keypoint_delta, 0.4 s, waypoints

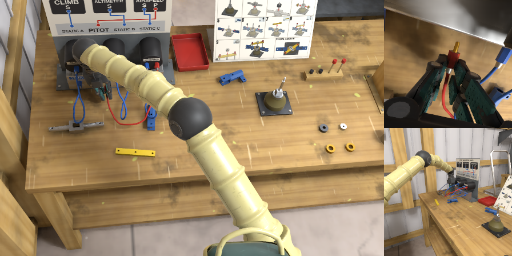R -208 1294 922, 19 98 2, 97 -19 12, 15. Camera 1354, 7 85 52, 100 -9 0

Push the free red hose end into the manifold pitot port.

R495498505514496502485502498
